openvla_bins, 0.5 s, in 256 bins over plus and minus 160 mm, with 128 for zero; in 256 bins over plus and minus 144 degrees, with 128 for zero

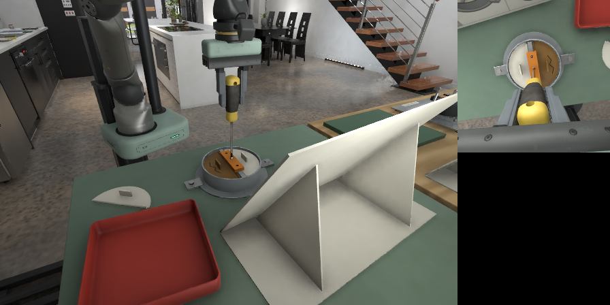R 6 -117 536, 1 85 52, -94 19 -29, 33. Base. Camera 388, -1 -85 -52

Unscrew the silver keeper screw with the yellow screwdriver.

128 123 123 129 157 145 53 128 128 128
